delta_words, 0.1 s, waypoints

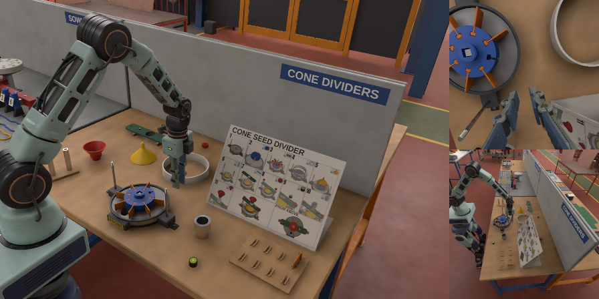R -123 752 1030, 0 100 0, 46 0 89, 23. Base. Camera 1714, 3 52 86, 100 -5 0

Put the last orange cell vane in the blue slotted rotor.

R right 38 away 6 cw 10 B500500500
